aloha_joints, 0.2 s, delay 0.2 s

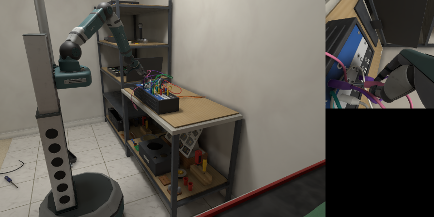R joints -26 43 113 -30 -53, 610 253 967, 60 -24 -76, 40 92 3, 2, tips 16 34 124, 16 57 125, 6 45 62. Torso joints 734. Base. Camera 2 -1338 1339, 40 85 -35, 91 -42 0
[-0.461, 0.747, 1.977, -0.523, -0.933, 0.02, 0.016, 0.034, 0.124, 0.016, 0.057, 0.125, 0.006, 0.045, 0.062, 0.734, 0.000, 0.000, 0.000]

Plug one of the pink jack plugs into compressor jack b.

[-0.460, 0.747, 1.977, -0.523, -0.933, 0.00, 0.019, 0.056, 0.116, 0.021, 0.032, 0.115, 0.006, 0.045, 0.063, 0.734, 0.000, 0.000, 0.000]
